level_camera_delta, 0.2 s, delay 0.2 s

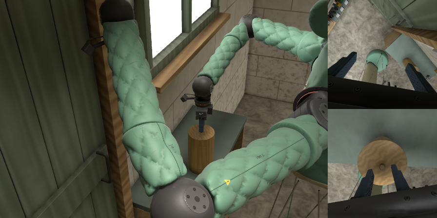R 135 974 1321, 0 100 0, 17 0 99, 40. L -127 503 874, 0 100 0, -10 0 99, 110. Camera 1220, -2 55 83, 100 4 0

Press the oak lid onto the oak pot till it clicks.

R534436483500500500500 L501500499
